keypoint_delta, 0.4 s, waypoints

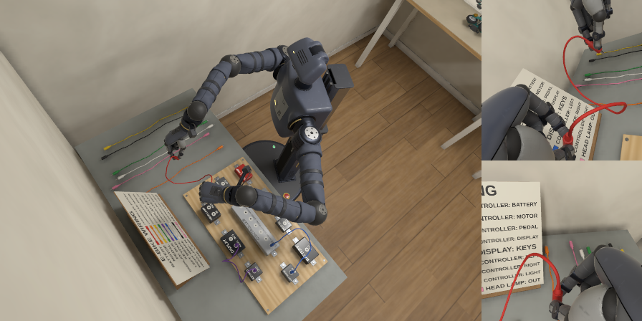R -110 1165 572, 16 91 -38, -99 13 -10, 0, tips 16 42 122, 15 63 128, 7 45 63, -10 43 56, -21 38 54. L 12 1165 420, -18 98 12, 95 21 -25, 0, tips 14 -37 122, 18 -58 124, 6 -45 63, -10 -42 56, -21 -38 54. Base. Camera 1448, 11 89 44, 99 -12 0

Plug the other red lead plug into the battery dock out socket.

R500500499501500501501500501t503521490i503478493r500499501l500500500 L500500500499500500499500500t505479491i502522490m500501501r500500499l501500500 B396503463
